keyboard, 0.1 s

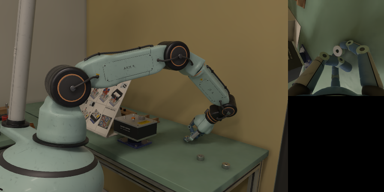R 225 452 1230, -52 72 45, 53 69 -49, 32, tips 0 28 102, 20 8 147, -20 9 147. Base. Camera 472, 1 22 98, 100 -5 0

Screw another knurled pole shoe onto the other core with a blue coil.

> r3 x15
